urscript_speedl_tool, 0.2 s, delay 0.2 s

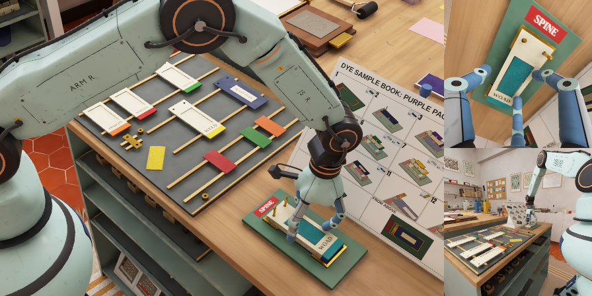R 207 835 649, -5 100 -5, 68 7 73, 72, tips 0 -59 148, 32 17 147, -32 17 147. Base. Camera 880, 2 70 72, 100 -3 0

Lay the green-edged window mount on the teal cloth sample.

speedl(in_tool([0.057, -0.008, -0.089, 0.00, 0.00, 0.00]), a=5)
rq_move(127)
set_thumb([0.000, 0.000, 0.000])
set_index([0.000, 0.000, 0.000])
set_middle([0.014, -0.008, -0.002])
set_base([0.000, 0.000, 0.00])
